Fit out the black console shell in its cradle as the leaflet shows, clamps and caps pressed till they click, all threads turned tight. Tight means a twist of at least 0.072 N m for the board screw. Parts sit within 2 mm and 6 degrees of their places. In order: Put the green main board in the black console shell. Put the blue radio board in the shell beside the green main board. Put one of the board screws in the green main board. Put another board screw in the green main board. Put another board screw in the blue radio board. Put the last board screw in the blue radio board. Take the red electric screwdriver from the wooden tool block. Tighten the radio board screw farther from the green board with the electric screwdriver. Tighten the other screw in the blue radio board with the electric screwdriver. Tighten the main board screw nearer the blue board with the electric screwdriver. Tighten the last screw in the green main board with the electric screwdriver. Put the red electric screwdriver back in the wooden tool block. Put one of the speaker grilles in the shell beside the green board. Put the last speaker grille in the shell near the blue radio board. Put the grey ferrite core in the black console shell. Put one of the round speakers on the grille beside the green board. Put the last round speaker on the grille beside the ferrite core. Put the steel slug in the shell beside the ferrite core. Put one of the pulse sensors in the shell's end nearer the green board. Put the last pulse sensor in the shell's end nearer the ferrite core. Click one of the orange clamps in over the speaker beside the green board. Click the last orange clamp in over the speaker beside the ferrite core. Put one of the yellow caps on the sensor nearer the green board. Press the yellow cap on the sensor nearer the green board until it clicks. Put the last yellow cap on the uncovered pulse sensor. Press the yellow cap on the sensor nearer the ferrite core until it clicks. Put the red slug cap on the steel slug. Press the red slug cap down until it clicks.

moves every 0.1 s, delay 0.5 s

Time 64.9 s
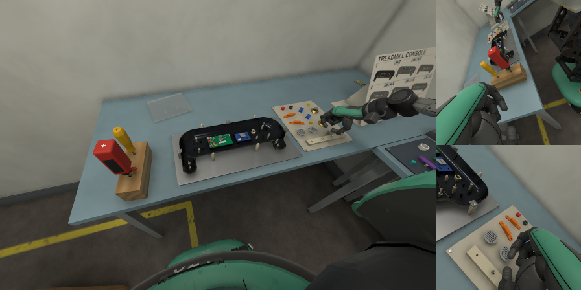C552 R621619363500600500450500587005t517532606i518562608m506543574r490540566l478539560e627534269 L373576279500600500413500451015t517475607i517432608m506457574r490459566l479461559e383517195 E485547

R500506500t500497500i499502500
R500512500
R500515500
R500513500
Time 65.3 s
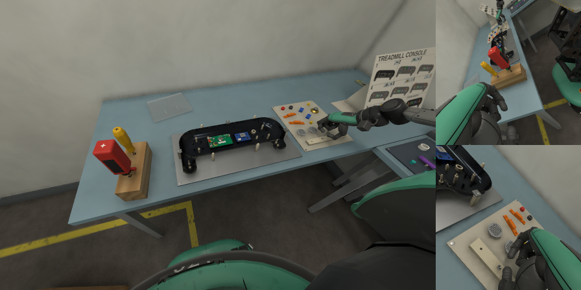C552 R621623363500600500450500587005t517532606i518562608m506543574r490540566l478539560e627536270 L373576279500600500413500451015t517475607i517432608m506457574r490459566l479461559e383517195 E485547

R500507499
R500502499
hold
hold
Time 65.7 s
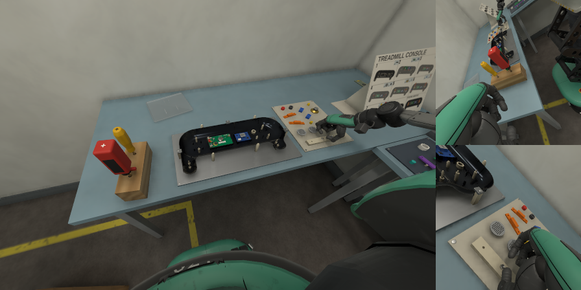C552 R621627363500600500450500587009t517530606i518564608m506543574r490540566l478539560e626538271 L373576279500600500413500451015t517475607i517432608m506457574r490459566l479461559e383517195 E485547

Rt500503500i500497500
Rt500505500i500495500
hold
Ri501495500
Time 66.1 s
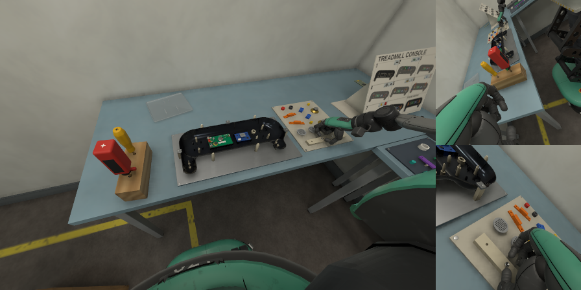C552 R621629363500600500450500587009t517530606i518564608m506543574r490540566l478539560e626539272 L373576279500600500413500451015t517475607i517432608m506457574r490459566l479461559e383517195 E485547

Ri501495500
Rt500501500i500495500
Rt500502500i500495500
Rt500503500i500495500
Rt500499499i500499499
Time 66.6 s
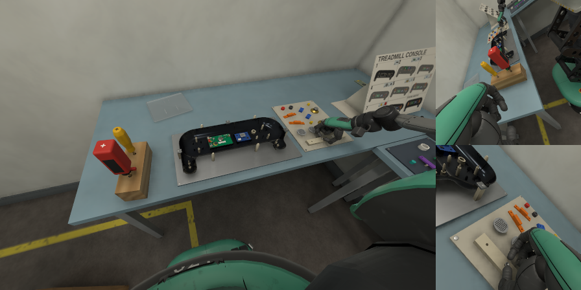C552 R620629363500600500450500587002t517534606i518559608m506543574r490540566l478539560e626539272 L373576279500600500413500451015t517475607i517432608m506457574r490459566l479461559e383517195 E485547

Rt501502498i501497497m500500499r500500499l501500499
Rt501503498i501497497m500500497r500500497l501500497
Rt501504498i501496498
Rt500503499i500497499m500500497r500500497
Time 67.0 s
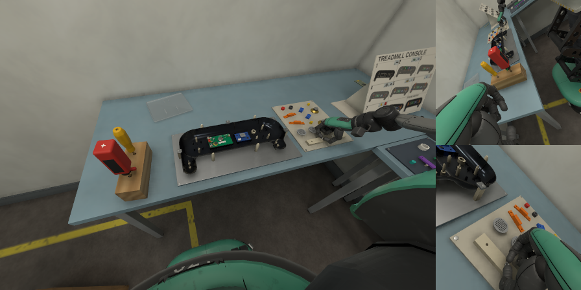C552 R621629363500600500450500587000t517535607i519555609m506543574r490540566l478539560e626539272 L373576279500600500413500451015t517475607i517432608m506457574r490459566l479461559e383517195 E485547

R500498500t500502499i500498499m500500497r500500497l500500498
R500496500m500500497r500501498l500501498
R500493501
R500490500m500501499r500501499
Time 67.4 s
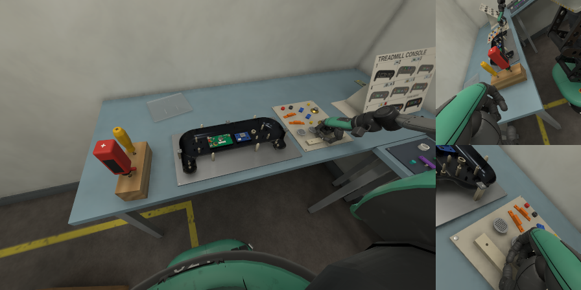C552 R621629363500600500450500587000t518535606i519554607m506543572r490540563l479539557e626539272 L373576279500600500413500451015t517475607i517432608m506457574r490459566l479461559e383517195 E485547

R500479500
R498467500
R489460500
R478461500e504488488
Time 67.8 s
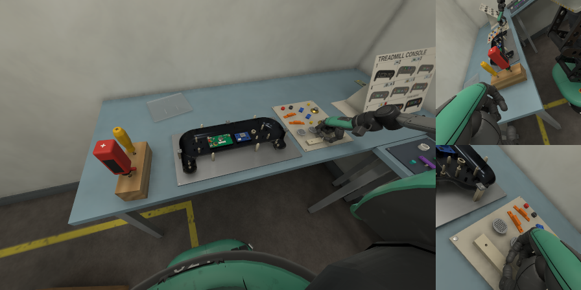C552 R621628363501600500450500587000t517535606i519554608m506543569r490540561l479540555e626539271 L373576279500600500413500451015t517475607i517432608m506457574r490459566l479461559e383517195 E485547

R464473500499499500500e501493494
R453487501e500498500
R447498500499499500500
R446499501500498501500t500503499
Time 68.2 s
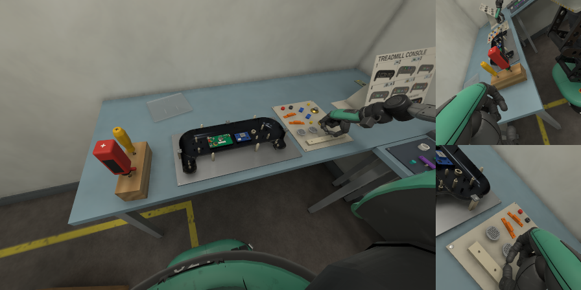C552 R620617363501600501450500587000t517535606i519554608m507544568r490541560l479540555e627534269 L373576279500600500413500451015t517475607i517432608m506457574r490459566l479461559e383517195 E485547

R447500500t500502499m500500499
R447499500500499500500
R447499500500499500500
R447500501500498500500t500503499m500500501
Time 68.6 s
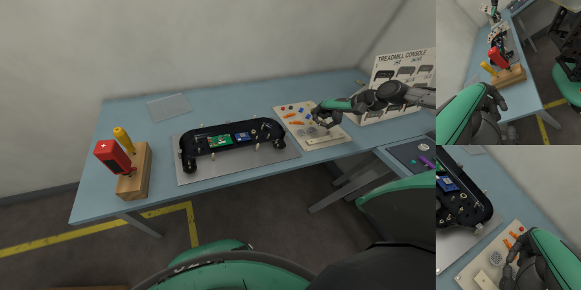C551 R603608364501600500449501586000t517535606i519554608m507544568r490541560l479540555e628531266 L373576279500600500413500451015t517475607i517432608m506457574r490459566l479461559e383517195 E485547

R447500501
R447499500
R447499500501499500500
R447500500501498500500
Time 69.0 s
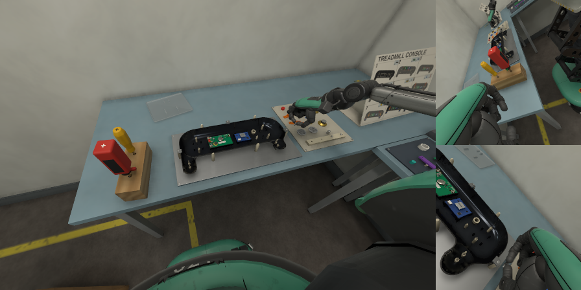C551 R579608364501600500447501585000t517535606i519554608m507544567r490541560l479540555e627535270 L373576279500600500413500451015t517475607i517432608m506457574r490459566l479461559e383517195 E485547

R447500500500498500500
R447499501
R448502501500499500500e472520527
R450506500500498500500
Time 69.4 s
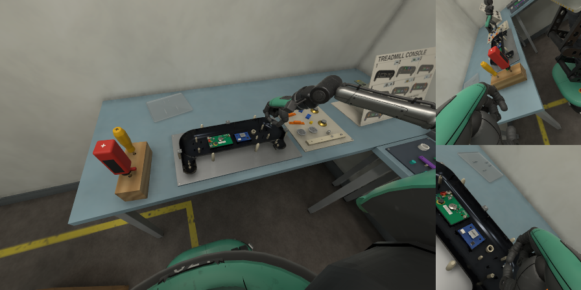C552 R556607364501600500446501584000t517535606i519554608m507544568r490541560l479540555e623544279 L373576279500600500413500451015t517475607i517432608m506457574r490459566l479461559e383517195 E485547

R461521500
R475535500
R489536499
R498528499501500501500t501503498i501497499m500500499
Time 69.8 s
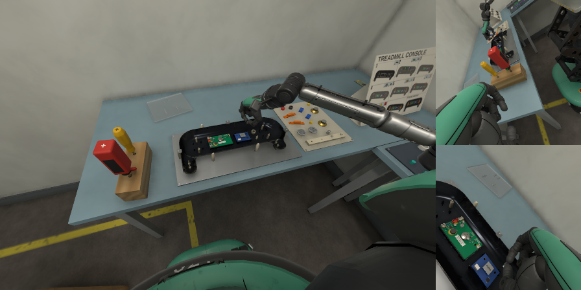C552 R530608365501600499444501583000t517535606i519554608m507544568r490541560l479540555e610557293 L373576279500600500413500451015t517475607i517432608m506457574r490459566l479461559e383517195 E485547

R501515500l500500499
Rt501502499
R500500500i500498499
Rm500500501
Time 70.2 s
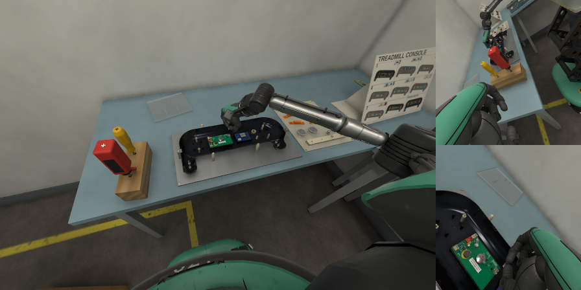C552 R518618365501600499443502582000t517535606i519554608m507544568r490541560l479540555e602563297 L373576278500600500413500451015t517475607i517432608m506457574r490459566l479461559e383517195 E485547

hold
R501502500501500503500
R501504499501500505500
R501505499501500505500
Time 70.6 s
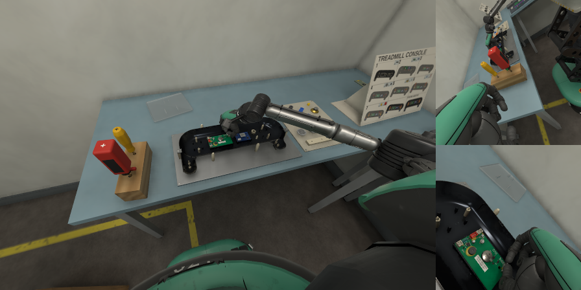C552 R518624365500600500443500582000t518535606i519554608m507544567r490541560l478540554e601566297 L373576279500600500413500451015t517475607i517432608m506457574r490459566l479461559e383517195 E485547

R500504500501500503500
R500505500
R500504500
hold
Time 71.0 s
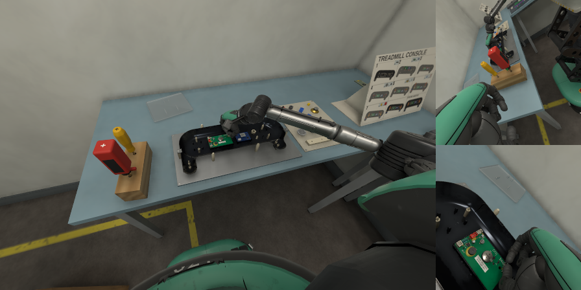C552 R518625365498600501443498582000t518535606i519554608m507544568r490541560l478540554e602566296 L373576278500600500413500451015t517475607i517432608m506457574r490459566l479461559e383517195 E485547

hold
hold
R500501500
hold
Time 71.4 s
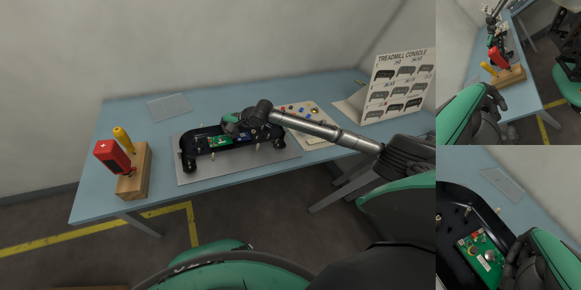C552 R518627365494600502443495582000t518535606i519554608m507544568r490541560l478540554e603567295 L373576279500600500413500451015t517475607i517432608m506457574r490459566l479461559e383517195 E485547

R501502500
hold
R501502500
R500502500
hold
Ri501497499l501500501
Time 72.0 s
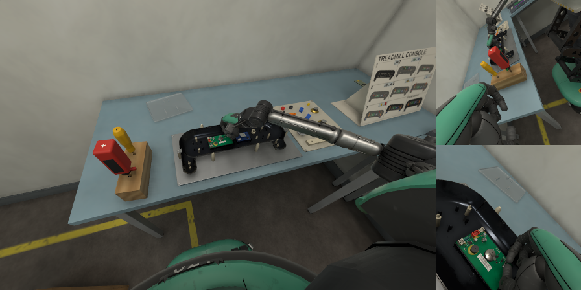C552 R518627365494600502443495582000t518535606i519554608m507544568r490541560l478540554e602567295 L373576279500600500413500451015t517475607i517432608m506457574r490459566l479461559e383517195 E485547

hold
Ri500497499
Rt500502499i500498499
Rt500501500i500499500
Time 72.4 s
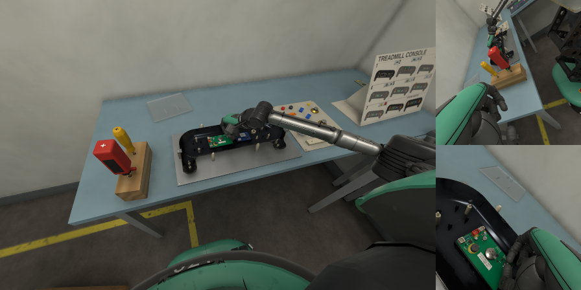C552 R518628365494600502443495582000t518535606i519554608m507544568r490541560l478540554e602567295 L373576279500600500413500451015t517475607i517432608m506457574r490459566l479461559e383517195 E485547

Rt500499500i500501500
Ri500502500
Rt500497500i500503500
Rt500495500i499507500m500500502r500500501l500500501
Rt500497500m500499504r500499503l500500502
Rt500500501i499504499m500499504l500499503
Rt500501500m500500504r500499503
R500498500t500501500r500500502l500499502
R500497500r500500502l500500502
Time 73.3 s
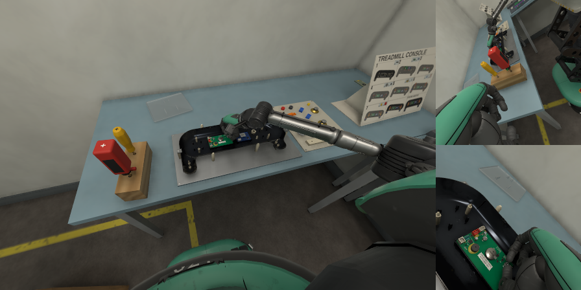C552 R518628365494600502443495582003t518533606i519557609m507544569r490541560l479540555e602567295 L373576279500600500413500451015t517475607i517432608m506457574r490459566l479461559e383517195 E485547

R500495500r500500502
R500491500
R501479500
R502467500
